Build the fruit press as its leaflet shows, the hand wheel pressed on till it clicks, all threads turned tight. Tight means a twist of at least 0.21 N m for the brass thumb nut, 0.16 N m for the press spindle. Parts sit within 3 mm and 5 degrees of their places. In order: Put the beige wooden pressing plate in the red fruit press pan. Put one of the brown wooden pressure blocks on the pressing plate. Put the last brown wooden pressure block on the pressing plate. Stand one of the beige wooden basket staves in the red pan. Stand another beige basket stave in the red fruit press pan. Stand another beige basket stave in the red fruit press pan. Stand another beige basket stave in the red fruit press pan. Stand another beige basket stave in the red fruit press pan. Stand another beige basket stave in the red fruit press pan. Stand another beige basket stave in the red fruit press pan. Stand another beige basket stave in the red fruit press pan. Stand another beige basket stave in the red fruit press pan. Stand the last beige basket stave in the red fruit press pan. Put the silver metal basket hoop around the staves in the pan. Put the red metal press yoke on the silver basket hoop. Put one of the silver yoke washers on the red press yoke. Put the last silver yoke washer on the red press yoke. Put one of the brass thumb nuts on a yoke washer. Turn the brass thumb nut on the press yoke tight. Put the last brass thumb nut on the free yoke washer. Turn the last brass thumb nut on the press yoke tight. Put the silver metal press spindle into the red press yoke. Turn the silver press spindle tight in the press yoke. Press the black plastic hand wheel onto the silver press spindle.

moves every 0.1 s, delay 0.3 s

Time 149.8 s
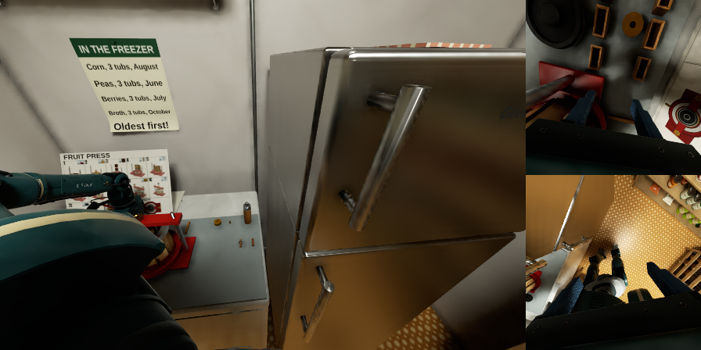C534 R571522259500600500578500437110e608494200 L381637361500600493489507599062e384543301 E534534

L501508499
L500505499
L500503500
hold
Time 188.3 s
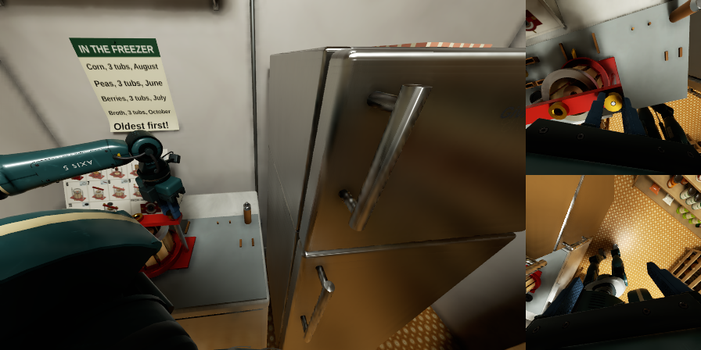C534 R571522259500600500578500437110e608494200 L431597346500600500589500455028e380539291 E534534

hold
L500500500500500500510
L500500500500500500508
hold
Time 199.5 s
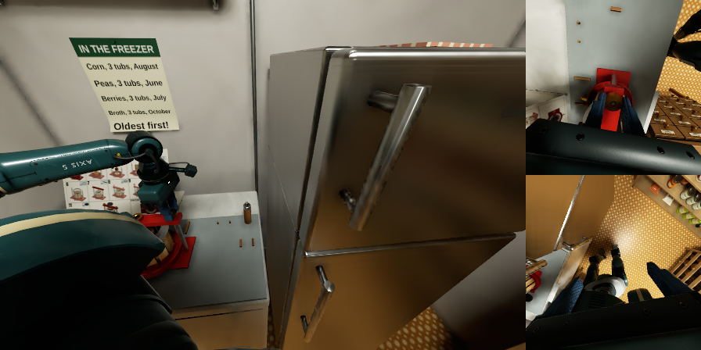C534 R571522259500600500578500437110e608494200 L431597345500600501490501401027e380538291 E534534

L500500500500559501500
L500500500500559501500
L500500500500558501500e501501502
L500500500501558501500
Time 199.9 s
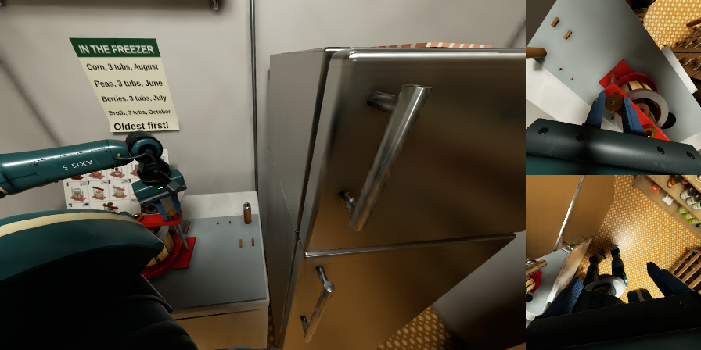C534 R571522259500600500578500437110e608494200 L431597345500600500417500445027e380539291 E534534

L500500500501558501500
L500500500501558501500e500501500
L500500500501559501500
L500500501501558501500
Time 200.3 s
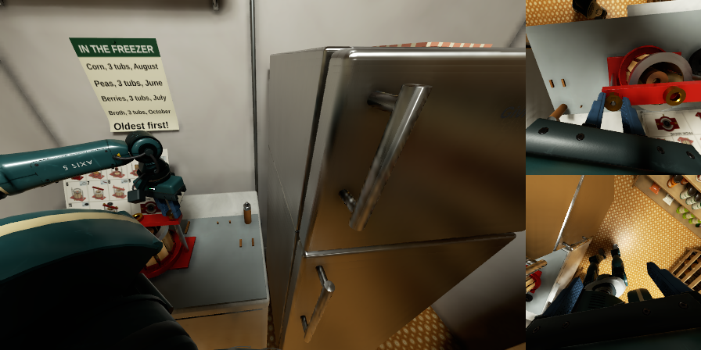C534 R571522259500600500578500437110e608494200 L431597345500600500408500540027e380538290 E534534

L500500500501558501500e500501500
L500500500501558501500
L500500500501559501500
L500500500501558501500e500502500
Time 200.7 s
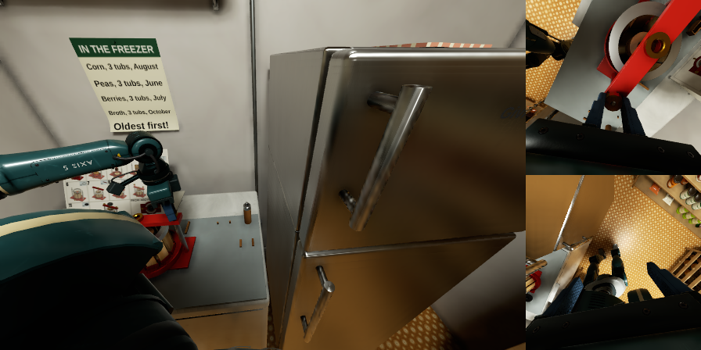C534 R571522259500600500578500437110e608494200 L431597345500600500473500596027e380539291 E534534

L500500500501558500500
L500500500501558500500
L500500500501558500500e500500499
L500500500500558500500
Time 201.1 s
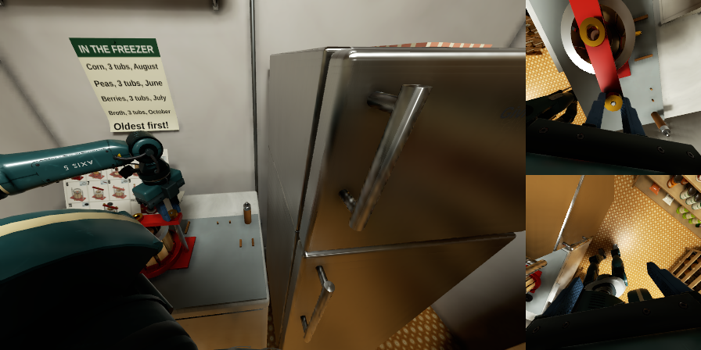C534 R571522259500600500578500437110e608494200 L431597345500600500558500582027e380539291 E534534

L500500500500559500500
L500500500501559500500e500501499
L500500500500554500500
L500500500500534500500
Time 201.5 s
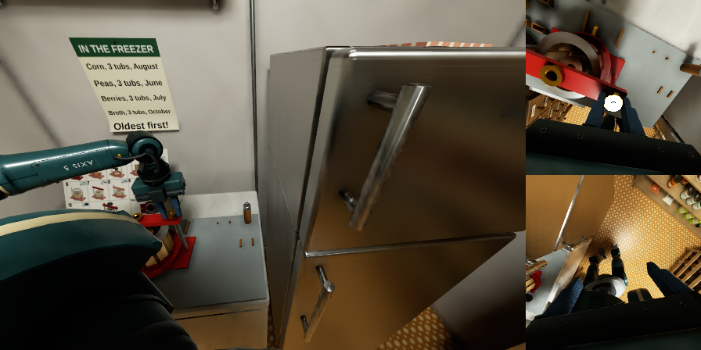C534 R571522259500600500578500437110e608494200 L431597345500600500600500507027e380539291 E534534

hold
hold
hold
L500500500500500500510
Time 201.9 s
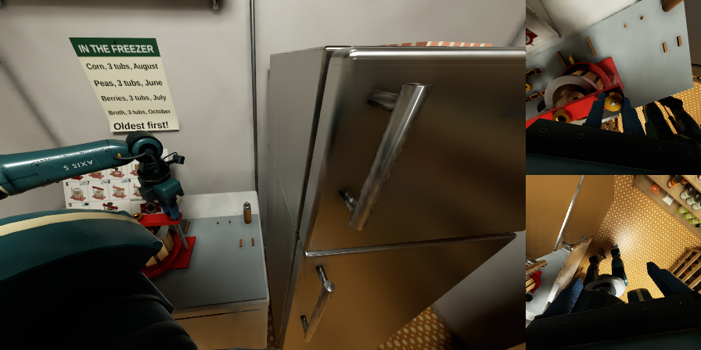C534 R571522259500600500578500437110e608494200 L431597345500600500585500448027e380539291 E534534

L500500500500500500509
hold
hold
L500500500501487500500
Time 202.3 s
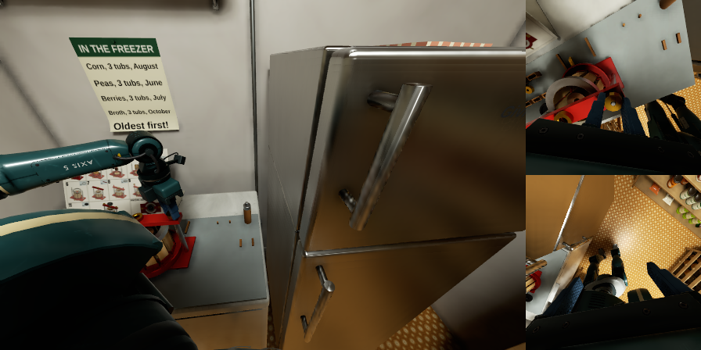C534 R571522259500600500578500437110e608494200 L431597345500600500585500447035e380539291 E534534

L500500500501463500500e500504500
L500500500500447500500
L500500500500443499500
L500501500500443499500
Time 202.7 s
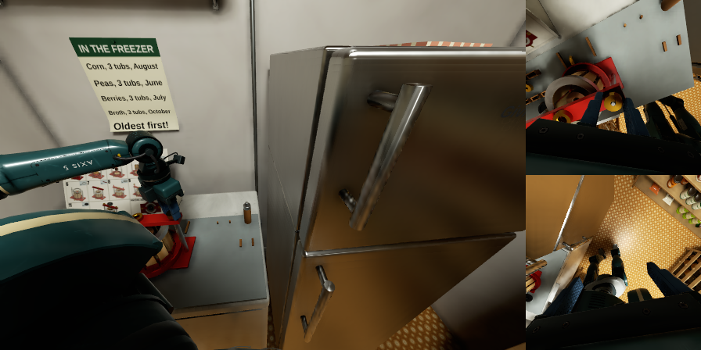C534 R571522259500600500578500437110e608494200 L431597345500600501592501461036e380540290 E534534

L500500500500442500500e501500502
L500500500499442500500
L500500500500442499500
L500500500500442499500e499501498
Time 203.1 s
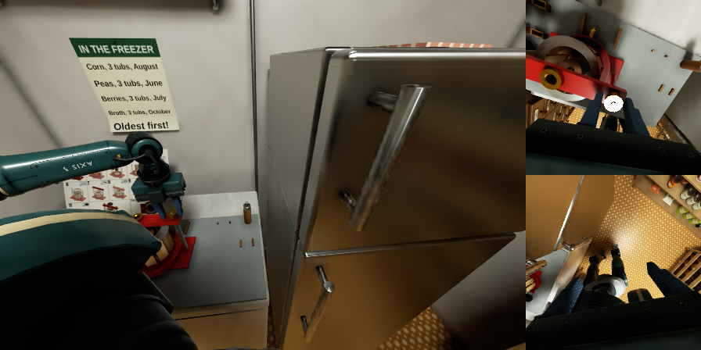C534 R571522259500600500578500437110e608494200 L431598346500600501590500545036e380539291 E534534

L500500500500442500500
L500500500500442500500
L500500500500442500500e499500499
L500500500500442500500
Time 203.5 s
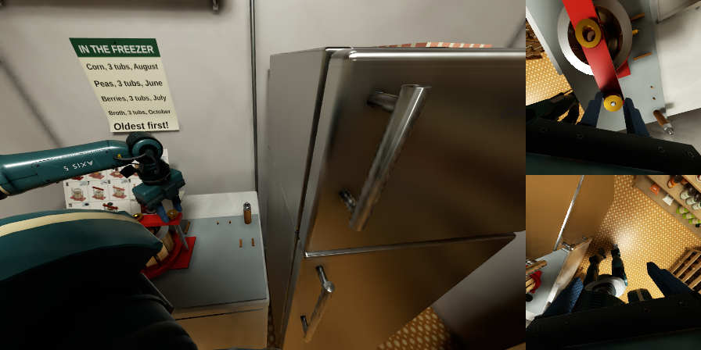C534 R571522259500600500578500437110e608494200 L431597346500600500522500597036e380539291 E534534

L500500500501442500500
L500500500500442500500e499502499
L500500500500442499500
L501500500500451500500
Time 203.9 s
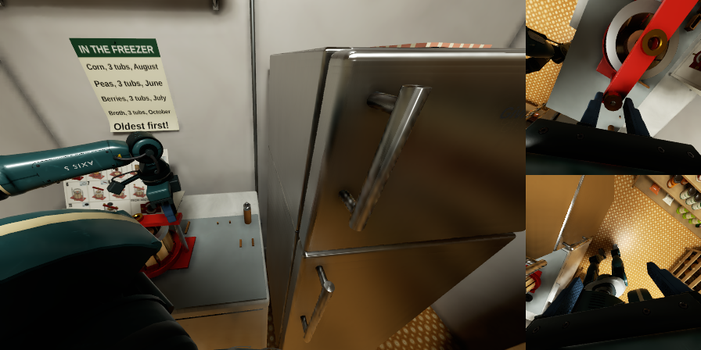C534 R571522259500600500578500437110e608494200 L431598346500600500439500579036e380539291 E534534

L500500500500467500500
L500500500500483500464
L500500500500493500500
L500500500
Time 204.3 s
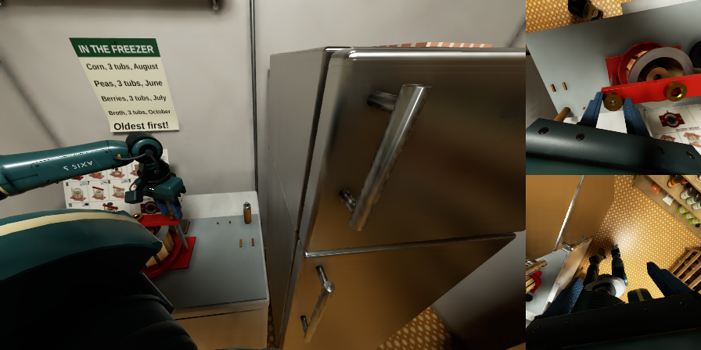C534 R571522259500600500578500437110e608494200 L431598346500600500402500520036e380539291 E534534

hold
hold
hold
L500500500500514500500
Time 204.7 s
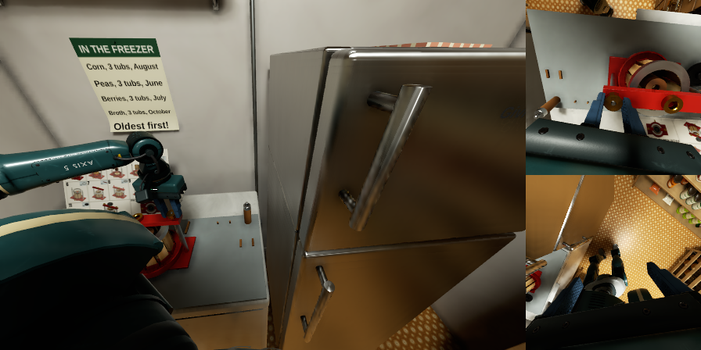C534 R571522259500600500578500437110e608494200 L431598346500600500400500504029e380539291 E534534

L500500500500537500500
L500500500500551500500e500502500
L500500500500556500500
L500500500500557500500
L500500500500557501500e500502501
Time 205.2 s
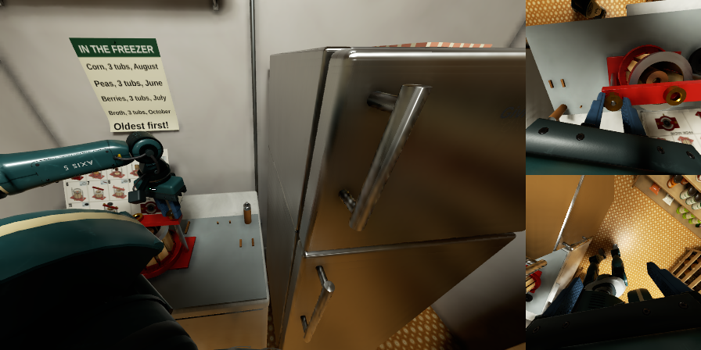C534 R571522259500600500578500437110e608494200 L431598346500600500404500529029e380538291 E534534

L500500500500557501500
L500500500500558500500
L500500500500558500500e500502500
L500500500500558500500
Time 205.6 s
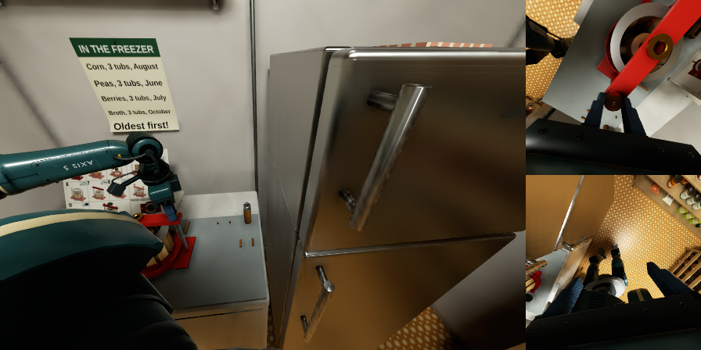C534 R571522259500600500578500437110e608494200 L431598345500600500470500595029e380539291 E534534

L500500500500557500500
L500500500500557500500
L500500501500544500500e500503501
L500500501500521500500
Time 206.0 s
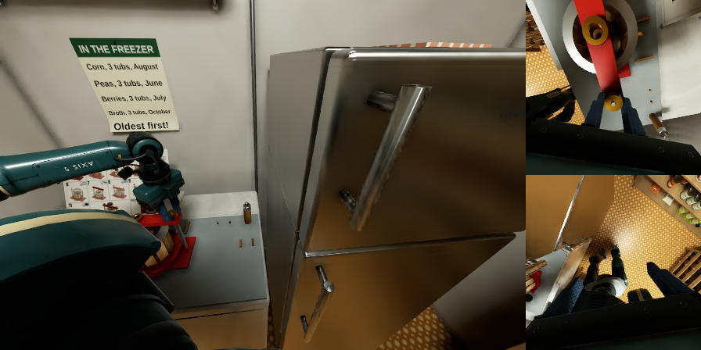C534 R571522259500600500578500437110e608494200 L431598345500600500554500584029e380539291 E534534

hold
hold
L500500500501502500510
L500500500501502500509
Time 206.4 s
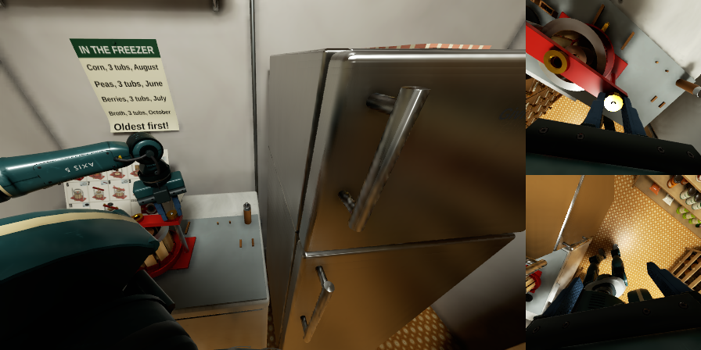C534 R571522259500600500578500437110e608494200 L431598346500600500587500549029e380540291 E534534

hold
hold
L500498500
L500490500
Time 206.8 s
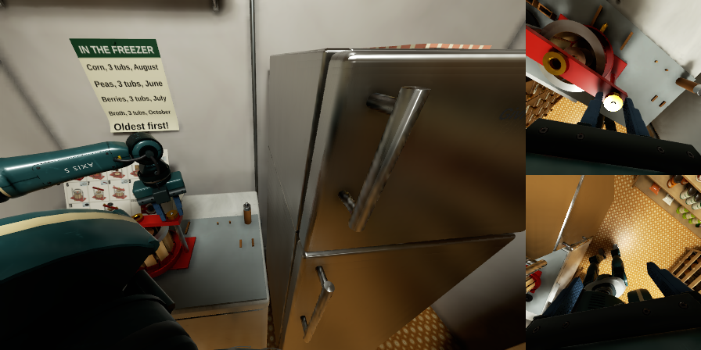C534 R571522259500600500578500437110e608494200 L431598346500600501588500547038e380540290 E534534

L499482501500499500500
L494480505499493500500
L488483511499486500508
L479496519500476500500
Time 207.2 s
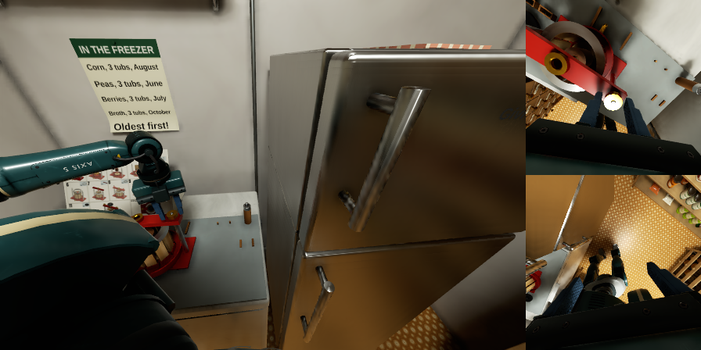C534 R571522259500600500578500437110e608494200 L431595346500600501588499547038e380540290 E534534

L470509525500466500500
L464516525500460500500
L461517523500458501500e500500500
L459517518500458501500e500502500
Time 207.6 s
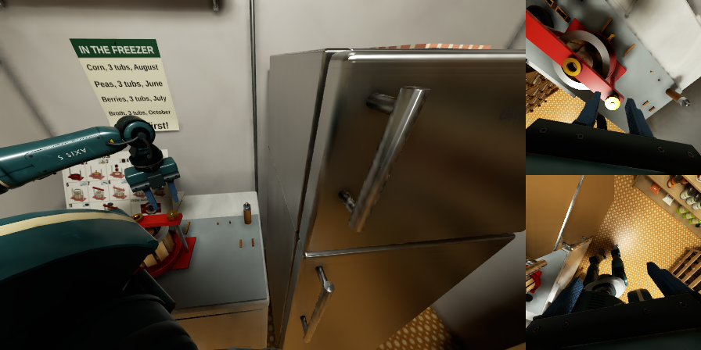C534 R571522259500600500578500437110e608494200 L424591352500600500571500570046e380540291 E534534

L459517514500457500500e499501497
L458517508500457500500e498500494
L457517504500457500500
L457516500501457501500
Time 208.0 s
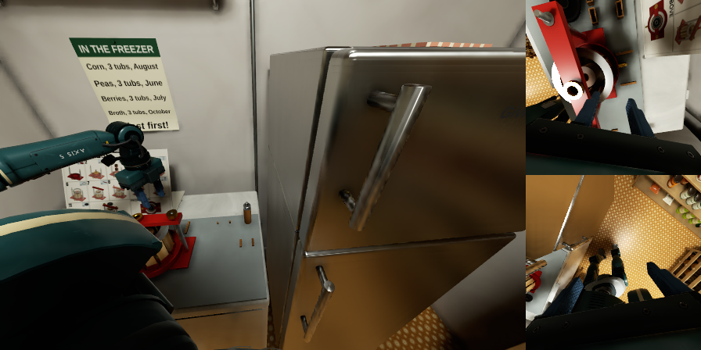C534 R571522259500600500578500437110e608494200 L407598361500600499515501599046e380539291 E534534

L457517497500458501500
L457517497500458500500
L456517496500457500500e499504496
L455517496500457500500
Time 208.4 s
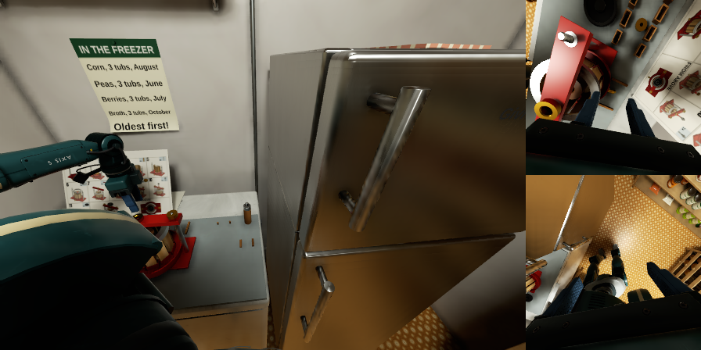C534 R571522259500600500578500437110e608494200 L388606362500600500451500587046e379539288 E534534

L456519496500458500500
L458528497500459501500
L462537497500463501500
L473543498500474501500e506513518
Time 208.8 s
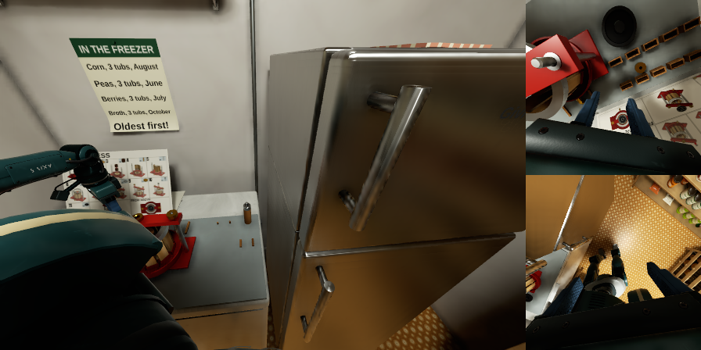C534 R571522259500600500578500437110e608494200 L368613360501600499408501539046e380540289 E534534

L485543499501485501500
L494533500
L498521500500498500500
L500511500500500500500
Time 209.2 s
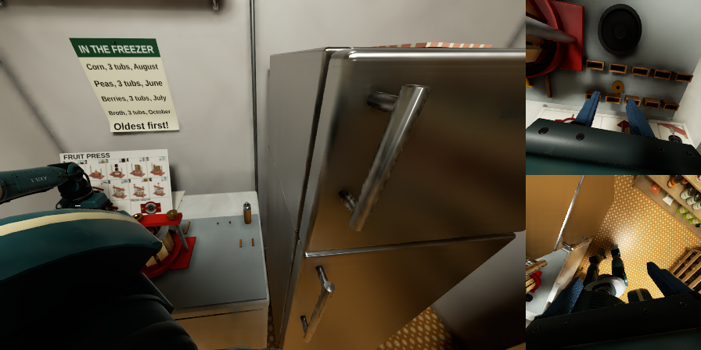C534 R571522259500600500578500437110e608494200 L354629358501600499400501492046e382544298 E534534

hold
hold
hold
L501505500
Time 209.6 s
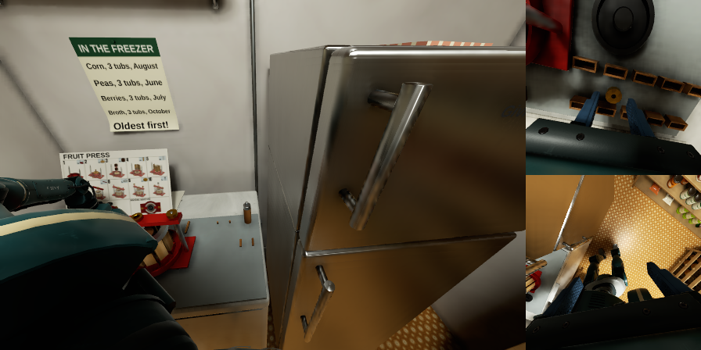C534 R571521259500600500578500437110e608494200 L353637358500600500401500489046e384546301 E534534

L501511499
L500513499
L500511500
L500506500
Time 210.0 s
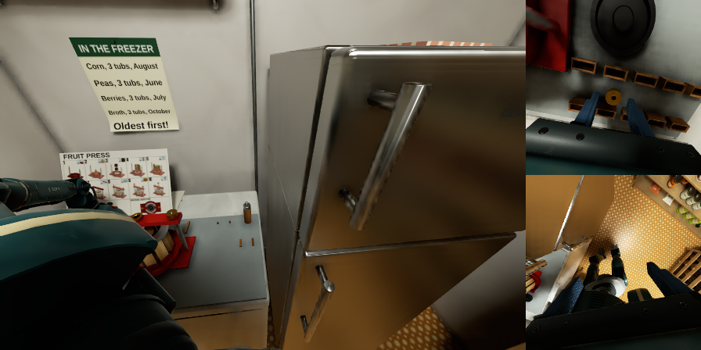C534 R571522259500600500578500437110e608494200 L353640358500600500401500489046e385546302 E534534

L500502500500500500460
L499500500500500500460
L500500500500500500460
L500500500500500500464
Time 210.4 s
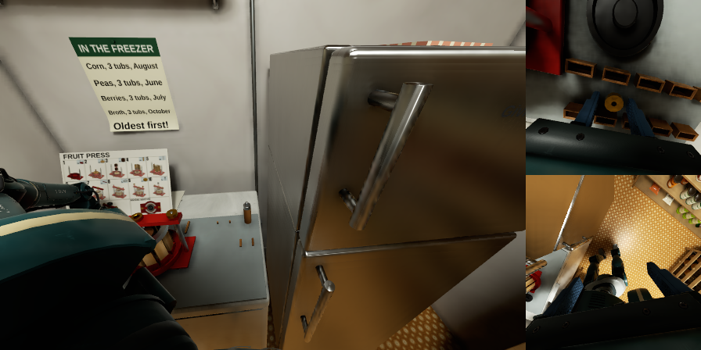C534 R571522259500600500578500437110e608494200 L353643358500600500401500489045e386547305 E534534

hold
hold
L500498500
L501490500
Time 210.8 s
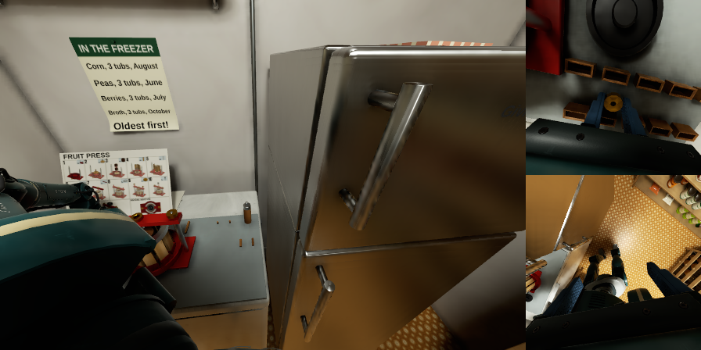C534 R571522259500600500578500437110e608494200 L353643358500600500401500489029e386547305 E534534

L501478499500499500500
L504461497500493500500
L508447494500486500500
L515442490500476500500
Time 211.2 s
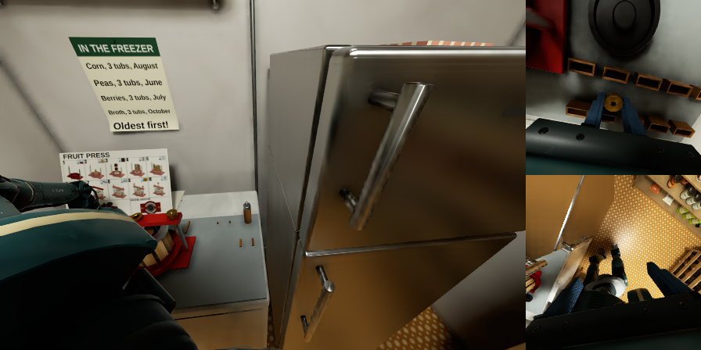C534 R571521259500600500578500437110e608494200 L353640358500600500401500489029e385546303 E534534

L521444486499466500500e491480465
L525451483499459499500e494482467
L527458483500457499500
L528461482500456499500
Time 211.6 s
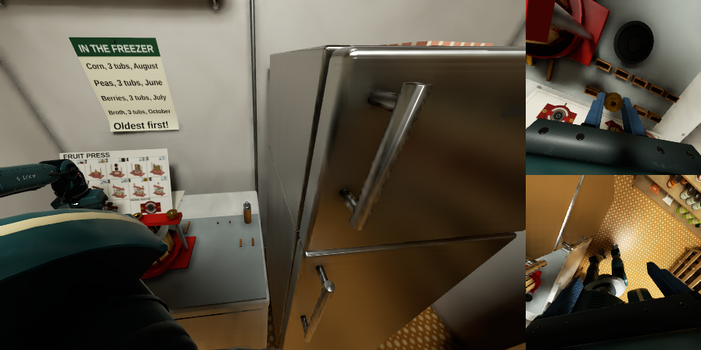C534 R571522259500600500578500437110e608494200 L359615354499600500411499455029e379537285 E534534

L528462482500456499500
L528463482499456499500e503481478
L526466483499459499500e503485481
L521479486500467499500
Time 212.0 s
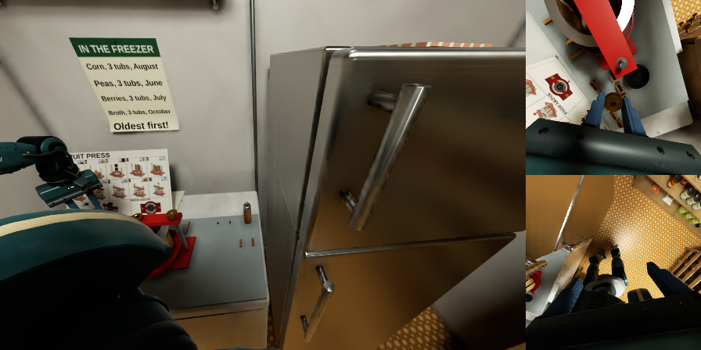C534 R571522259500600500578500437110e608494200 L370596347499600501457501410029e379527273 E534534

L516494490500476499500
L509508495499486499500
L503516498
L501513500500499499500
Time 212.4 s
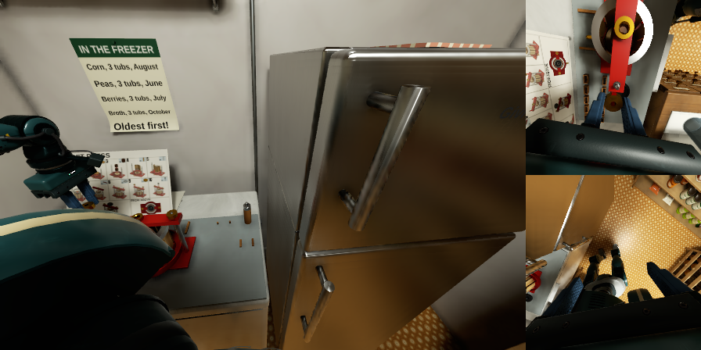C534 R571522259500600500578500437110e608494200 L379587341499600501506501400029e380522266 E534534

hold
hold
hold
L500502500
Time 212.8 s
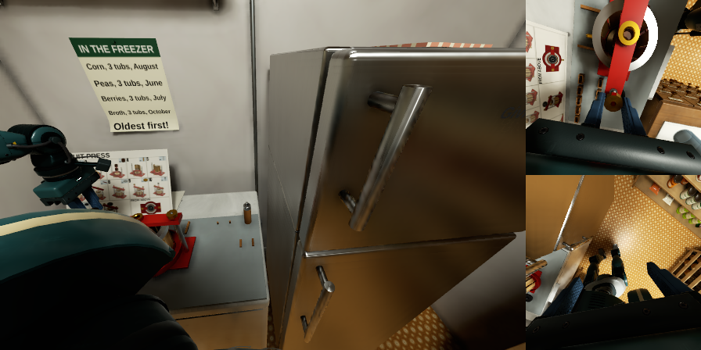C534 R571522259500600500578500437110e608494200 L380591340500600500511500401029e380522266 E534534

L500504499
L500506499
L500507500
L500507501
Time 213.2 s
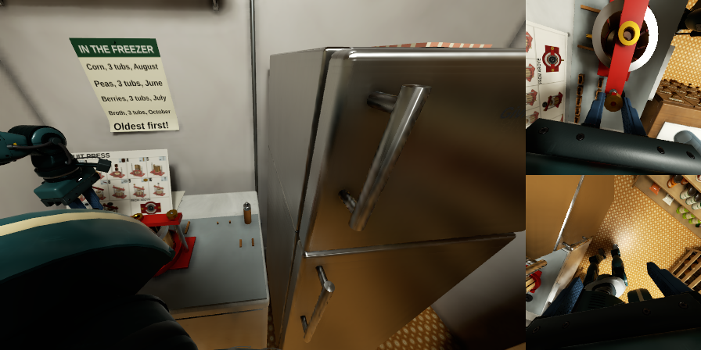C534 R571522259500600500578500437110e608494200 L380592340500600500511500401029e380522267 E534534

L500507500
L500507500
L501506500
hold
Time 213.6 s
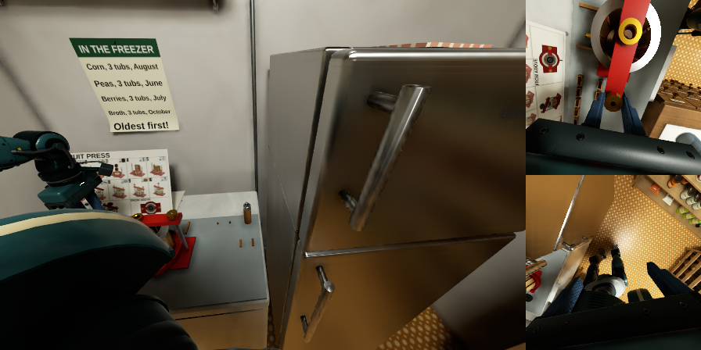C534 R571522259500600500578500437110e608494200 L380595340500600500511500401029e380523267 E534534

hold
L500501500500523500500e498507497
L500501500500547500500
L500501500500555500500
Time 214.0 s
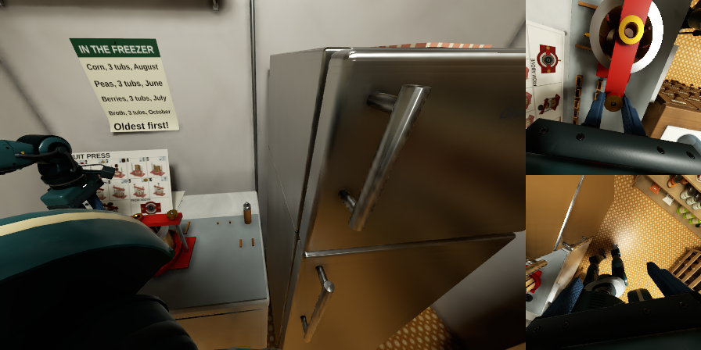C534 R571522259500600500578500437110e608494200 L380597340500600500511500401029e380523268 E534534

L500501500500556501500e498508498
L500501500500555501500
L500501500500556500500
L500501500500556500500e499506500
